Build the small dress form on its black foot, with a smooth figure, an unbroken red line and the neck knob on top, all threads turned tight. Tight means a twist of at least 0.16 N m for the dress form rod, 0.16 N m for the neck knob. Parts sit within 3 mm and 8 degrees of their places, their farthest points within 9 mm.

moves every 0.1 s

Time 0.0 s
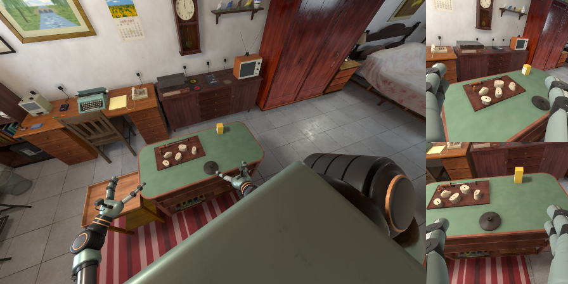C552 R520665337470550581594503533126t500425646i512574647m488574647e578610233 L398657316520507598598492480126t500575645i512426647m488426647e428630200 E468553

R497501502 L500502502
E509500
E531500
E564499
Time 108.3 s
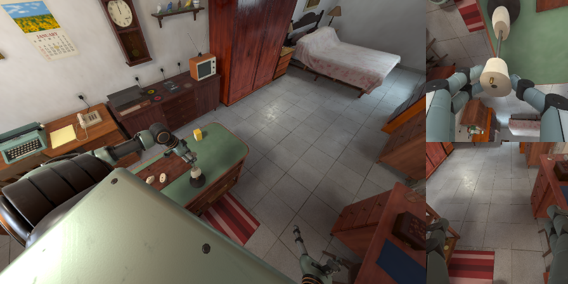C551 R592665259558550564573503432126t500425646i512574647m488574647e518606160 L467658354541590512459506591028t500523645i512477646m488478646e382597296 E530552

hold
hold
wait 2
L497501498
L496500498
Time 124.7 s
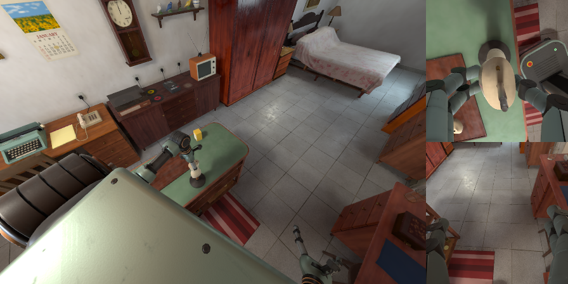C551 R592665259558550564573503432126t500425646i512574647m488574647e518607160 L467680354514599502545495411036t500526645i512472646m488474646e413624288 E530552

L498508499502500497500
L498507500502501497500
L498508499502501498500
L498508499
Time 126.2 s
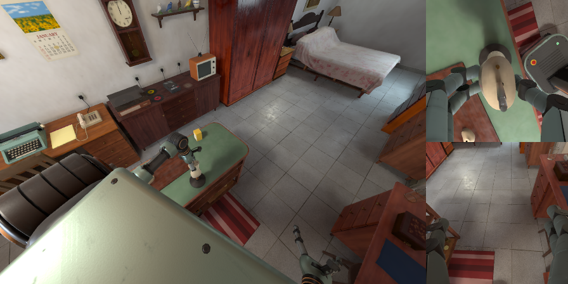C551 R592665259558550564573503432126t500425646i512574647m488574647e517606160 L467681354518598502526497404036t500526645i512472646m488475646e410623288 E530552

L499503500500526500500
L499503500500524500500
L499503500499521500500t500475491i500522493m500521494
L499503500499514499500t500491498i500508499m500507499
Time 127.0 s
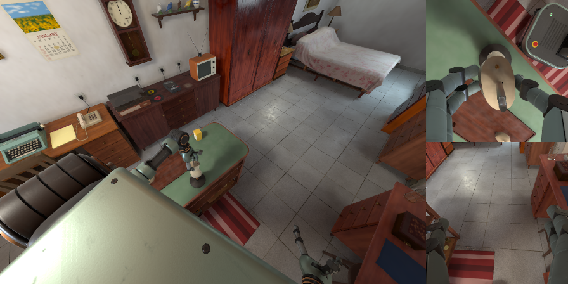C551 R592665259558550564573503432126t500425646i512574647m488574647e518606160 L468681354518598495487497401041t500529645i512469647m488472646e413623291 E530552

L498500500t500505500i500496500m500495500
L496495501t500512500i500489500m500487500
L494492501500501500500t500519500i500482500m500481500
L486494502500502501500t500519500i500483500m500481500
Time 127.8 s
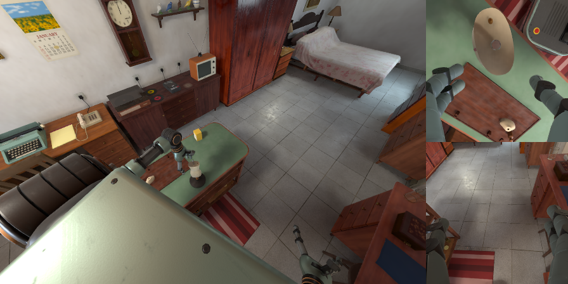C551 R592665259558550564573503432126t500425646i512574647m488574647e518606160 L454682355512599496479498402088t500553645i512448647m488448647e403617292 E530552

L451529499502509505500
L450528499502509505500
L449528499503509506500
L449527498503509506500
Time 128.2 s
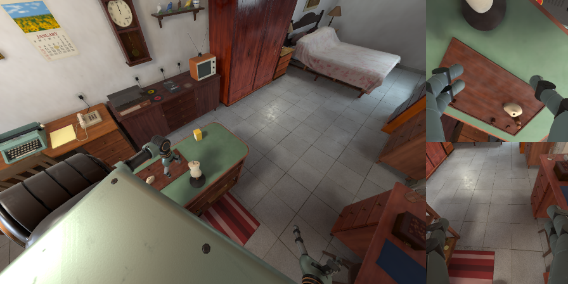C551 R592665259558550564573503432126t500425646i512574647m488574647e518606160 L434693354504600498467499406089t500553645i512448647m488448647e395612290 E530552

L448527498503509505500
L448527498503509505500
L448527499503509505500
L449526498502509505500
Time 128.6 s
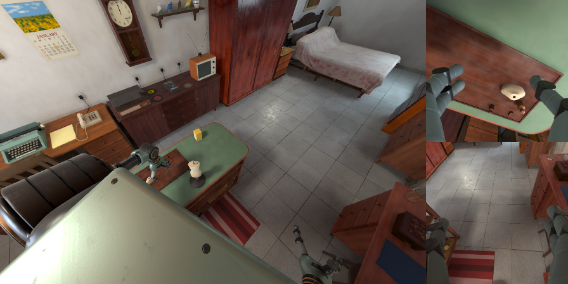C551 R592665259558550564573503432126t500425646i512574647m488574647e518606160 L415702353497600501457500410089t500553645i512448647m488448647e390609288 E530552

L449526499502509505500
L450525499503509505500
L456523500503508505500
L465518499502506504500
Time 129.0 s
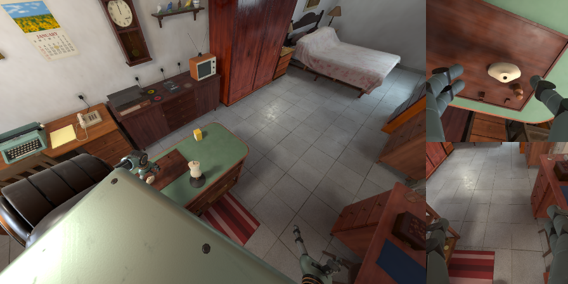C551 R592665259558550564573503432126t500425646i512574647m488574647e518606160 L395711352491599506446500416089t500553645i512448647m488448647e389608288 E530552

L476513501502504503500
L487508502
hold
hold
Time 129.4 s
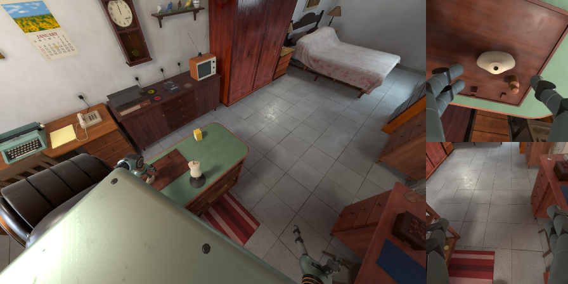C551 R592665259558550564573503432126t500425646i512574647m488574647e518607160 L387715352488599509442500419089t500553645i512448647m488448647e390609288 E530552

hold
hold
hold
L499504502
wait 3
L498506503
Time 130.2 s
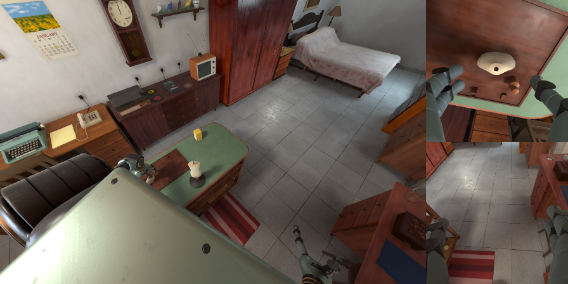C551 R592665259558550564573503432126t500425646i512574647m488574647e518607160 L387715352488599508442500419089t500553645i512448647m488448647e390609288 E530552

L497510503
L497516503
L496521503
L497525504
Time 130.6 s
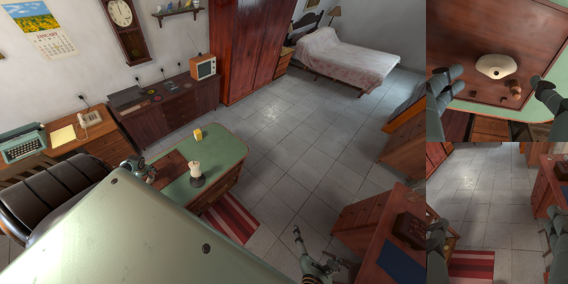C551 R592665259558550564573503432126t500425646i512574647m488574647e518607160 L387720352488599508442500419089t500553645i512448647m488448647e395612289 E530552

L496526504
L497523504
L496519503t500492500i500503500m500504500
L497514503t500491500i500504500m500505500
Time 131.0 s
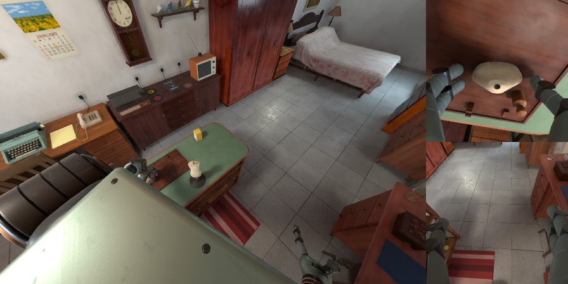C551 R592665259558550564573503432126t500425646i512574647m488574647e518606159 L387727352488599508442500419087t500552645i512448647m488448647e402616294 E530552

L497510503t500493500i500504500m500505500
Lt500499500i500504500m500505500
L497506502i500504500m500505500
Li500504500m500505500
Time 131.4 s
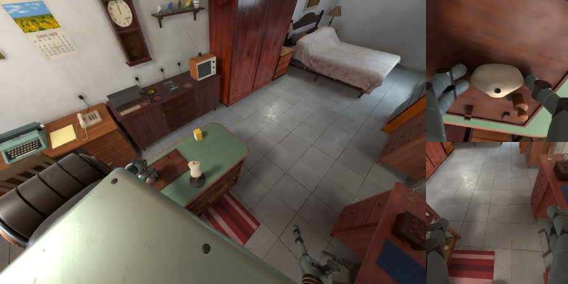C551 R592665259558550564573503432126t500425646i512574647m488574647e518607160 L387729353488599509442500419076t500546646i512453647m488454647e404617295 E530552

Lt500499500i500505500m500505500
Lt500497500m500505500
Li500505500m500505500
Lt500496500i500505500m500505500
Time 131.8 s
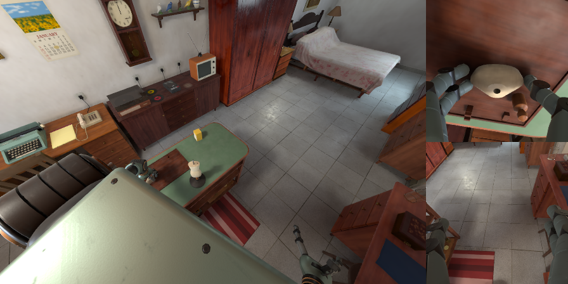C551 R592665259558550564573503432126t500425646i512574647m488574647e518607160 L387729353488599509442500419070t500545646i512456647m488459647e404617295 E530552

Lt500495500i500505500m500505500
Lt500495500i500505500m500505500
Lt500501500i500505500m500501500
Li500505500m500499500
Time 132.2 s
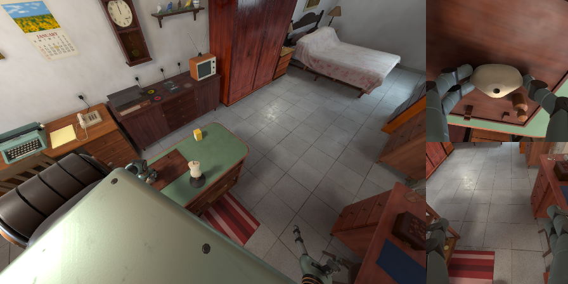C551 R592665259558550564573503432126t500425646i512574647m488574647e518607160 L387729353488599509442500419064t500542646i512461647m488462647e404617295 E530552

Lt500501500i500505500
Li500505500
Li500505500
Lt500494499m500505499
L497503503t500487499i500508499m500510499
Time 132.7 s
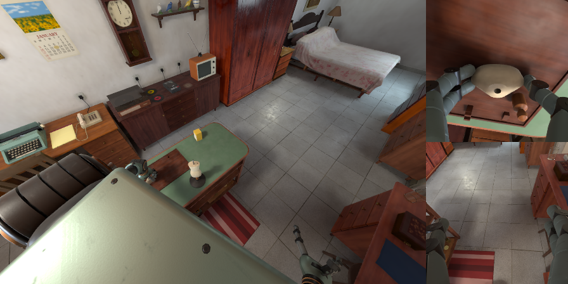C551 R592665259558550564573503432126t500425646i512574647m488574647e518607160 L387729353488599509442500419063t500543646i512463647m488462647e404617295 E530552

L497499503499500500500t500481497i500512498m500513498
L499491504i500513498
L503483504500502499500t500482497i500515497m500514498
L512475504500505499500
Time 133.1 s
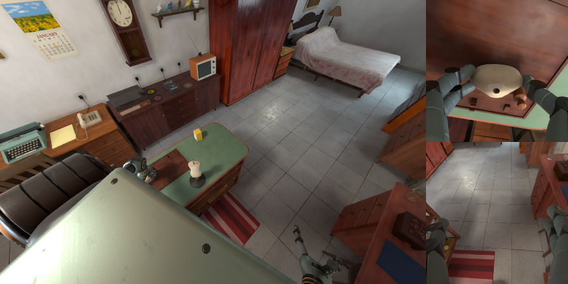C551 R592665259558550564573503432126t500425646i512574647m488574647e518607159 L388722353489599508440500420059t500540645i512464647m488464646e399615292 E530552

L522471505499507499500
L532468507499509500500
L538467509499511499500
L541466510499513499500
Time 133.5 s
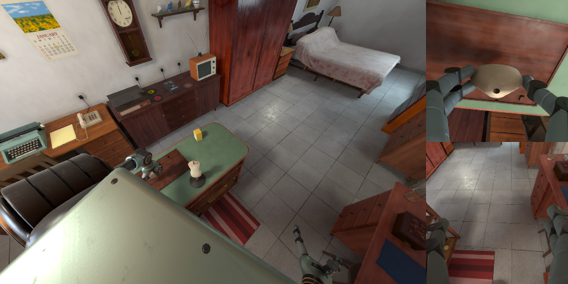C551 R592665259558550564573503432126t500425646i512574647m488574647e518607160 L402708355490599509430499429059t500540645i512464647m488464646e391609287 E530552

L542465510500513499500
L541466509500512500500
L542465509500512499500
L542465508500512499500
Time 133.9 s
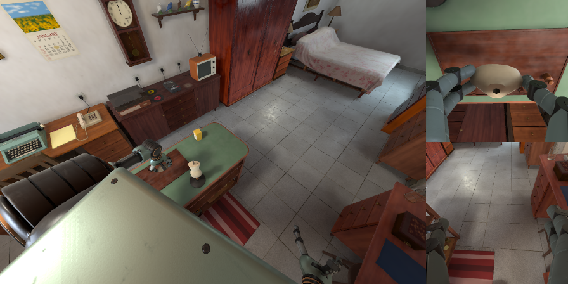C551 R592665259558550564573503432126t500425646i512574647m488574647e518607160 L420693358492599511418500442059t500540645i512464647m488464646e388607288 E530552

L541465507500513499500
L541464507500513500500
L541464507500513499500
L541466505500512499500
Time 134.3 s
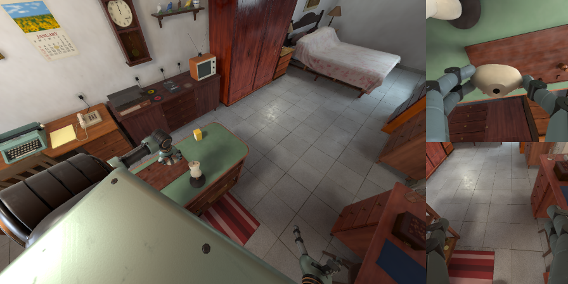C551 R592665259558550564573503432126t500425646i512574647m488574647e518607160 L435679361494599512410500456059t500540645i512464647m488464646e391608291 E530552

L541466503500513499500
L542467500500513500500
L542468496500515500500
L541474489500515500500
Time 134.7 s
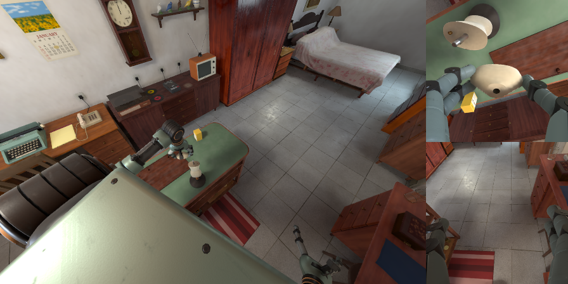C551 R592665259558550564573503432126t500425646i512574647m488574647e518607160 L455663360497599514403500477059t500540645i512464647m488464646e401616294 E530552

L537481484501515500500
L530490483501513500500
L521498485500510500500
L510504491
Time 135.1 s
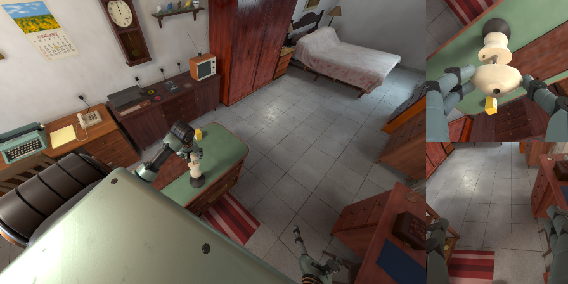C551 R592665259558550564573503432126t500425646i512574647m488574647e517606160 L468659353499599515400500493059t500540645i512464647m488464646e415624289 E530552

L503506497500502500500
L498505500500501500500
hold
L497502501
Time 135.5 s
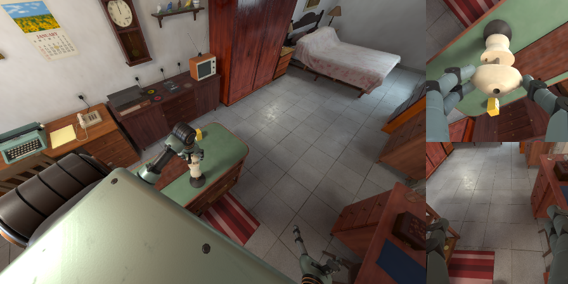C551 R592665259558550564573503432126t500425646i512574647m488574647e517606160 L468660353499599515400500494059t500540645i512464647m488464646e417626287 E530552

hold
hold
hold
L497501501
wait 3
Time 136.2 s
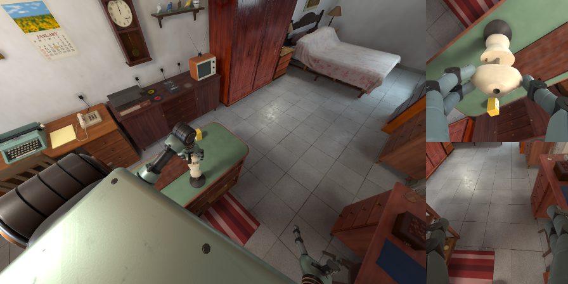C551 R592665259558550564573503432126t500425646i512574647m488574647e517606160 L468660353499599515400500494059t500540645i512464647m488464646e417626287 E530552

L497502501
L496503501500500500500
L496505501500499500500
L497507500
L498508500500499499500
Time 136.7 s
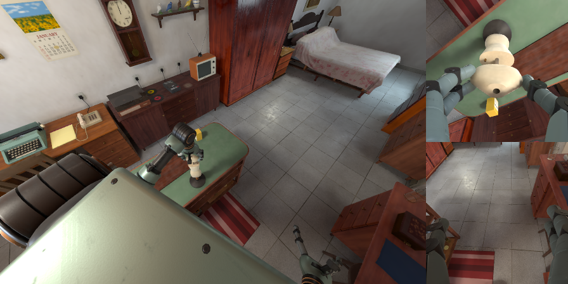C551 R592665259558550564573503432126t500425646i512574647m488574647e517606160 L468661353499599514400500493059t500540645i512464647m488464646e417626287 E530552

L497508500
L497507501
L497506501
L498503501500500500500
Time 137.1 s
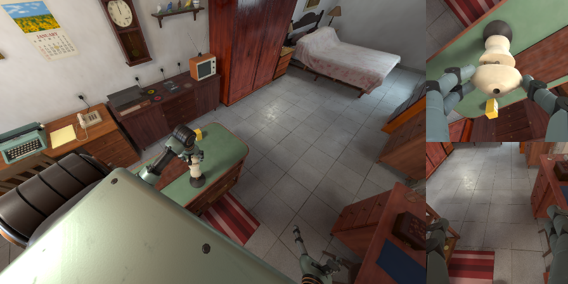C551 R592665259558550564573503432126t500425646i512574647m488574647e517606160 L468663353499599514400501492059t500540645i512464647m488464646e417626286 E530552

hold
hold
L497502501
Lt500480497i500516497m500516498
L497504500t500478496i500518497m500517497
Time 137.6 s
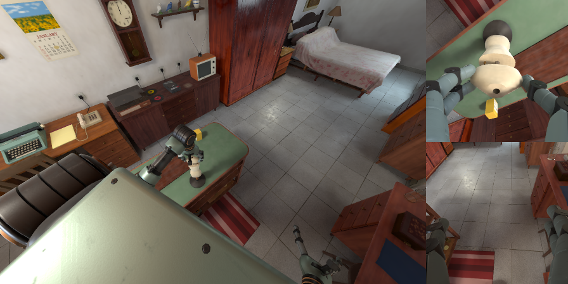C551 R592665259558550564573503432126t500425646i512574647m488574647e517606160 L468664353499599514400500492059t500540645i512464647m488464647e417626286 E530552

L498506500
L498510500
L498513501
L498515500i500518496
